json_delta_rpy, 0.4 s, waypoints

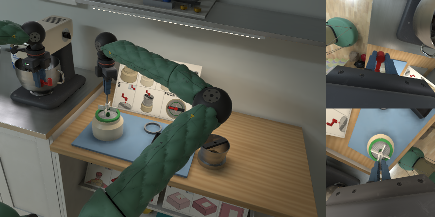R 756 -207 235, 0 0 -100, -85 -53 0, 7. L 735 61 255, 0 0 -100, 97 -25 0, 23. Camera -309 -424 872, 84 -2 -55, 4 -100 9

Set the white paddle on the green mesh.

{"right": {"position": {"x": -0.6, "y": -0.8, "z": -16.5}, "rotation": {"roll": -0.1, "pitch": 0.0, "yaw": 0.0}, "grip": 0.00}, "left": {"position": {"x": 0.1, "y": -0.1, "z": 0.0}, "grip": 0.00}}
